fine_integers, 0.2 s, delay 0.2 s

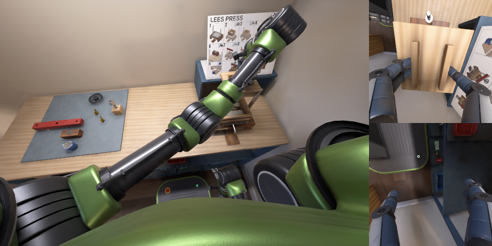R 130 -214 704, 25 0 -97, 97 0 25, 126, tips 0 -75 146, 12 74 147, -12 74 147. L 517 -338 1134, -1 0 -100, 100 0 -1, 64, tips 0 40 145, 12 -41 146, -12 -41 146. Base. Head -9 60. Camera 98 -12 1526, 49 -7 -87, -15 -99 0
12951,-21373,70350,20868,20937,2659,12610,0,-7489,14557,1151,7373,14670,-1152,7372,14670,51686,-33750,113367,-22188,-22218,113,6436,0,4015,14480,1152,-4127,14613,-1151,-4135,14622,0,0,0,-1485,10494

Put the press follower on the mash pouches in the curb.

12942,-21397,70340,20868,20932,2654,12610,0,-7483,14560,1152,7360,14675,-1151,7360,14675,50668,-34648,111400,-22272,-22110,110,4979,0,607,13474,1151,-1228,14015,-1152,-1236,14024,2,13,0,-1490,10495
